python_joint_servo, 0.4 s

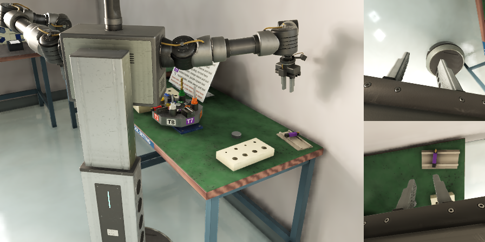R joints 133 80 -136 82 -82 0 136, 406 -703 253, 9 -13 -99, -73 -69 2, 34. L joints 113 58 -121 118 -75 6 -34, 439 399 232, 0 0 -100, -3 -100 0, 58. Torso joints 814. Base. Camera -1269 -469 889, 88 14 -45, 16 -99 0
right.servo_j([2.326, 1.399, -2.380, 1.430, -1.431, -0.007, 2.371])
right.gripper.move(0.034)
left.servo_j([1.980, 1.006, -2.108, 2.062, -1.305, 0.105, -0.586])
left.gripper.move(0.058)
torso.move(0.814)
base.move(0.000, 0.000, 0.000)

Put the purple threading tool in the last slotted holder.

right.servo_j([1.789, 1.407, -2.173, 1.264, -1.104, -0.022, 2.459])
left.servo_j([1.986, 1.004, -2.113, 2.063, -1.303, 0.108, -0.584])
torso.move(0.813)
